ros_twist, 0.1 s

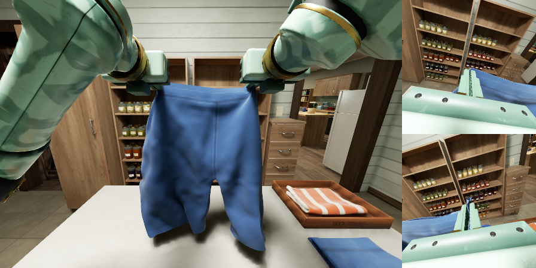R 585 -136 523, 99 0 -17, 0 -100 -1, 6. L 585 116 519, 98 -3 -18, -3 -100 1, 3. Base. Head 0 14. Camera 214 0 481, 97 0 -25, 0 -100 0

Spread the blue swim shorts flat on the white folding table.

right_twist: {linear: {x: 0.000, y: 0.000, z: 0.000}, angular: {x: 0.00, y: 0.00, z: 0.00}}
right_gripper: {position: 0.004}
left_twist: {linear: {x: 0.000, y: 0.000, z: 0.000}, angular: {x: 0.00, y: 0.00, z: 0.00}}
left_gripper: {position: 0.000}
cmd_vel: {linear: {x: 0.000, y: 0.000}, angular: {z: 0.00}}
head: {pan: 0.00, tilt: 0.00}
